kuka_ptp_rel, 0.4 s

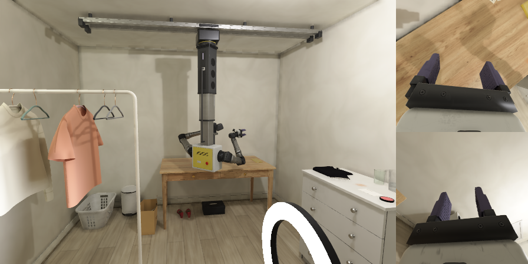R joints 68 1 -19 124 -45 -98 111, 494 -230 1233, 79 -57 21, -32 -9 94, 51. L joints 128 61 -100 113 83 -78 -127, 533 311 1087, 67 0 -74, 0 -100 0, 85. Torso joints 223. Base. Camera -1873 -1263 1498, 80 59 -10, 60 -80 0

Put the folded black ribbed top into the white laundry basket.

R: PTP_REL {A1 0.00, A2 -0.05, A3 -0.05, A4 -0.05, A5 -0.06, A6 0.00, A7 0.06}
L: PTP_REL {A1 0.01, A2 0.03, A3 0.00, A4 -0.07, A5 0.01, A6 -0.01, A7 -0.11}
SET_base({forward 54.5, left -56.3, turn_left -13.96})
